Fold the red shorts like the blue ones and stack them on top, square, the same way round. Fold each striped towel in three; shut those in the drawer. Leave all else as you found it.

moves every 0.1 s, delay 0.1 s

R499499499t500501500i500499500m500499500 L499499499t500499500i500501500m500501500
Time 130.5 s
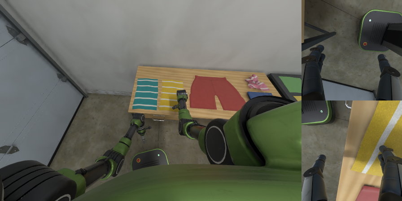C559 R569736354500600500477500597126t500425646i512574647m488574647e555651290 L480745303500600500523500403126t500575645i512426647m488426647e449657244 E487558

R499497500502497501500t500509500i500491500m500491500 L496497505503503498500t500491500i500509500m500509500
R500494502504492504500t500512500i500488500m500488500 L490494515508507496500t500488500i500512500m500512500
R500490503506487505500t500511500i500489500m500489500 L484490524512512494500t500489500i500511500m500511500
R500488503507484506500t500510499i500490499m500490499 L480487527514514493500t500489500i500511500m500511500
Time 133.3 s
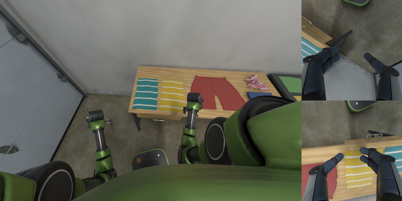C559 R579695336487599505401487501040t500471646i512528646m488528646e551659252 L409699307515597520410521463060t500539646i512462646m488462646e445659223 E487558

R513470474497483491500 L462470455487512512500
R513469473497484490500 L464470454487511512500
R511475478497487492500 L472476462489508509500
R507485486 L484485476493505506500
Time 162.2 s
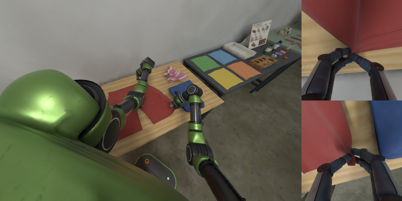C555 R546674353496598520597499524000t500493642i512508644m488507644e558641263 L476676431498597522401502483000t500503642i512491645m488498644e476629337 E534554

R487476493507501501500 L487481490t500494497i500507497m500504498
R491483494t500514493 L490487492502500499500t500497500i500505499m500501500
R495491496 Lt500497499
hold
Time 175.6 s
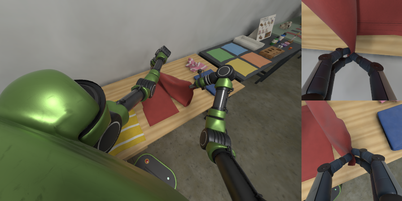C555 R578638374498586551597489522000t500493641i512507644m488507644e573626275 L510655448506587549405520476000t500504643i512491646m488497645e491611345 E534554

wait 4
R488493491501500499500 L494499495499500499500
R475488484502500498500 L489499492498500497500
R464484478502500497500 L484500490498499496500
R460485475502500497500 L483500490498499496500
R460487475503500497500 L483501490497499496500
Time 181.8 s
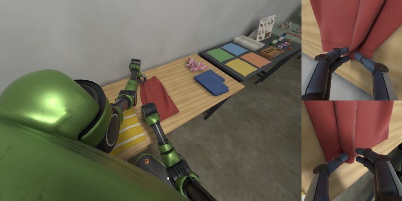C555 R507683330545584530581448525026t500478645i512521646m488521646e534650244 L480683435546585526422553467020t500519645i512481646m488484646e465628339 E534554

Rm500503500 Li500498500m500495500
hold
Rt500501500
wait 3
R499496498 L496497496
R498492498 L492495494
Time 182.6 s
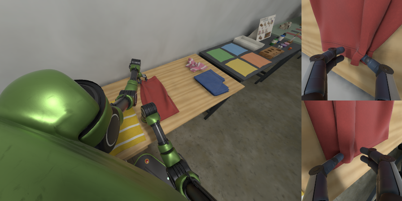C555 R507683330545584530581448525040t500471646i512528647m488528647e534650244 L480683435546585526422553467036t500527646i512475647m488474646e465628339 E534554

R497489497 L488493492
R497487497 L488491491
R500483496 L490487490
R504479495 L494482489
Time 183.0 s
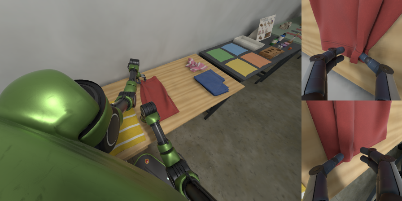C555 R506680330545584530581448525040t500471646i512528647m488528647e533650244 L477681433546585526422553467036t500527646i512475647m488474646e463630337 E534554

R506475494 L496477489
R507475494 L498476489
R505481495 L498482491
hold
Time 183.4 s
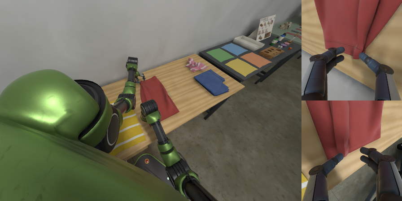C555 R508673329545584530581448525040t500471646i512528647m488528647e533650245 L475675430546585526422553467036t500527646i512475647m488474646e462632335 E534554

hold
hold
hold
hold
R518499502501507502500t500495500i500505500m500505500 L503498496501502503500t500508500i500491500m500492500
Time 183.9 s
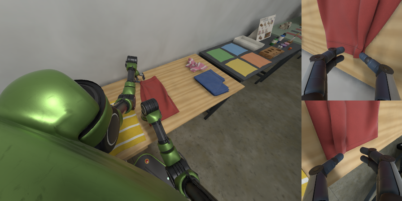C555 R508670328545584530581448525040t500471646i512528647m488528647e533650245 L475673429546585526422553467036t500527646i512475647m488474646e462633335 E534554

R536498506501513505500 L505497492501503506500t500517500i500483500m500483500
R550498508502518507500m500504500 L507497489501505508500t500521500i500479500m500479500
R554497507502520508500 L508497488500505508500
R555497505503520507500 L507498488500505509500
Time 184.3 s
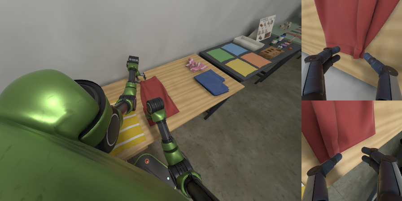C555 R517670330544586525586451516048t500467646i512532647m488532647e537650246 L476673427542587526418549470063t500541646i512461647m488461647e464634334 E534554

R554496503503521507500 L506498488500505509500
R554497501503520507500 L506497488501506509500
R554496499503520507500 L506497488501505509500
R554496497503520507500 L507497488500505509500
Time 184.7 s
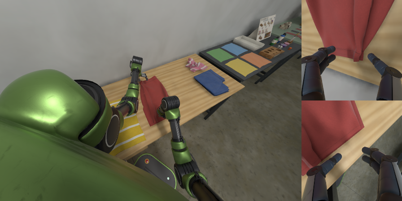C555 R535669332542589518591459493049t500466646i512533647m488533647e544652245 L478672424535591523412540475079t500549646i512453647m488452646e467636331 E534554

R553495496503521507500 L507498488500505509500
R553496494503521507500 L507497488500506509500
R552495492503520507500 L507498488501506509500
R551495489504520507500 L507497488501505509500
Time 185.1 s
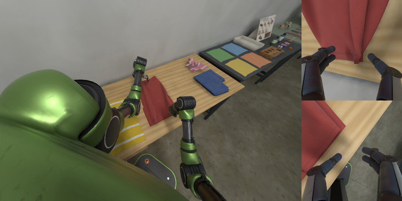C555 R552668331537592511590467471049t500466646i512533647m488533647e551653244 L480672420527594522407531480080t500549646i512453647m488452646e470638329 E534554

R550494487504520507500 L507498488500505509500
R550494485504520507500 L507497488500505509500
R549494484504520507500 L507497488500505509500
R548494483505520507500 L507498488501505509500
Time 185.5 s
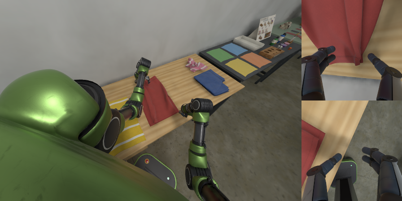C555 R569667327531595507583476450049t500466646i512533647m488533647e557654241 L482671417518596521403521486080t500549646i512453647m488452646e472639326 E534554

R547493481505520507500 L507498488501505508500
R546493479505520507500 L507498488500505508500
R545493477505520507500 L507497489500506509500
R544493476505520507500 L507497488500506509500
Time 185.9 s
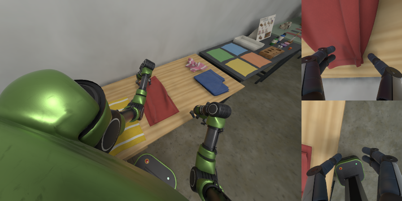C555 R584665322524597506571486431049t500466646i512533647m488533647e562655237 L484671413510597520401512492080t500549646i512453647m488452646e475641323 E534554

R543492475506520507500 L507498488501505509500
R541491474506520506500 L507498488501505509500
R540491472506520506500 L507498488501505509500
R539491471506520506500 L507498488500505509500
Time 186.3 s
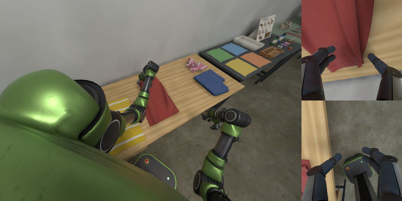C555 R599663314517598507554497416049t500466646i512533647m488533647e565656232 L486671410501598520400502498080t500549646i512453647m488452646e477643320 E534554

R538491470506520507500 L506498488500505509500
R536490468507520507500 L507498489500505509500
R534490467507520506500 L506499489501505508500
R533489466507520506500 L506506491501504506500
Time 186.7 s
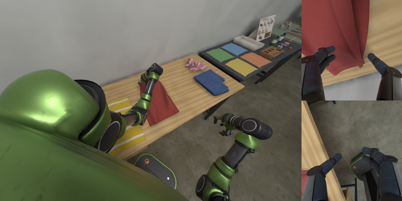C555 R611660305511599511533507406049t500466646i512533647m488533647e568657227 L488670406492598521400491504080t500549646i512453647m488452646e480644317 E534554

R532488466507519506500 L503514492
R530488464507519506500 L503520493
R528488463508519506500 L502523494
R527487463508520505500 L502523495
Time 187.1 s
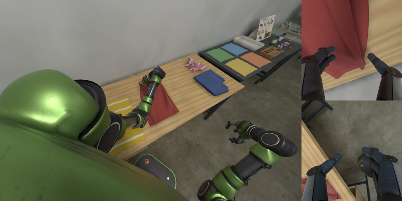C555 R622656294507598517511516402049t500466646i512533647m488533647e569657222 L489674404488597522401486508080t500549646i512453647m488452646e480646314 E534554

R524487464508519505500 L501522495
R516491474506513503500 L501515496
R508495485503507502500
L500502499
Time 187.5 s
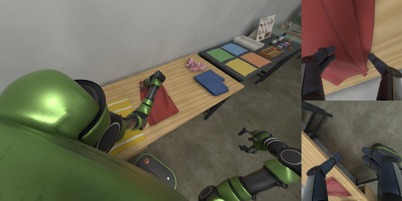C555 R630652283505597525489525404049t500466646i512533647m488533647e569658217 L490681402488597522401486508080t500549646i512453647m488452646e480648312 E534554

hold
hold
hold
hold
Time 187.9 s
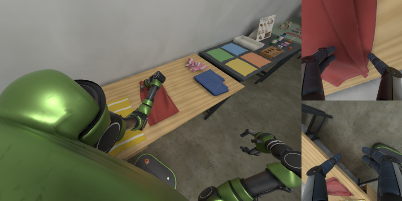C555 R631652282505597525487526404049t500466646i512533647m488533647e569658217 L490682402488597522401486508080t500549646i512453647m488452646e480648311 E534554

hold
R499499500 L499500499
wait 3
L498502499
L497504498
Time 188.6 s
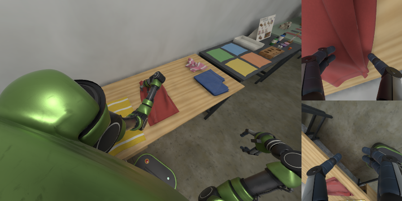C555 R631652282505597525487526404049t500466646i512533647m488533647e569658217 L490682402488597522401486508080t500549646i512453647m488452646e480648311 E534554

L496506497
L495506497
L496505498
hold
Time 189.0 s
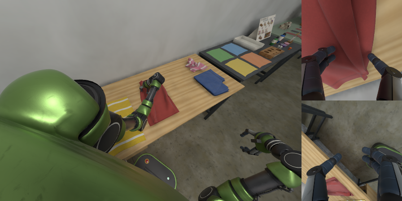C555 R631652282505597525487526404049t500466646i512533647m488533647e569658217 L489684402488597522401486508080t500549646i512453647m488452646e479648310 E534554

hold
hold
L494499497
L489499495
L484499494
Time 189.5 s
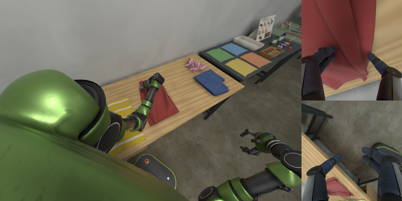C555 R631652282505597525487526404049t500466646i512533647m488533647e569658217 L488685401488597522401486508080t500549646i512452647m488452646e478649310 E534554

L483499493
L482500493
L482499493
L483499493
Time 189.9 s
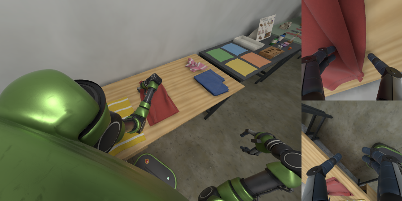C555 R631652282505597525487526404049t500466646i512533647m488533647e569658217 L483684400488597522401486508080t500549646i512452647m488452646e476651307 E534554

L483499493
L483500493
L483500494
L488500495
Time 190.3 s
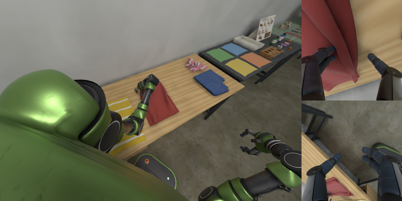C555 R631652282505597525487526404049t500466646i512533647m488533647e569658217 L477684398488597522401486508080t500549646i512452647m488452646e473652305 E534554

L493499497
hold
hold
hold
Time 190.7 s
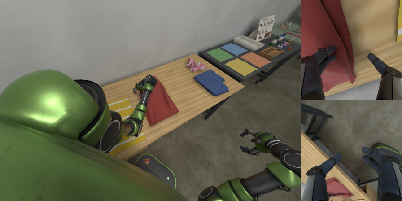C555 R631652282505597525487526404049t500466646i512533647m488533647e569658217 L474684396488597522401486508080t500549646i512452647m488452646e472653303 E534554

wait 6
L499499499
L495499498
L490499496
L486500495
L485500495
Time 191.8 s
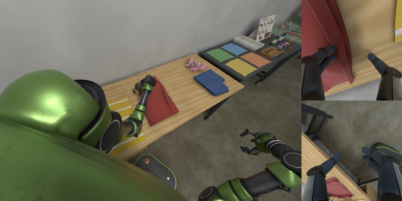C555 R631652282505597525487526404049t500466646i512533647m488533647e569658217 L473684396488597522401486508080t500549646i512452647m488452646e472653303 E534554

L485500495
L485499495
L485499495
L485499494
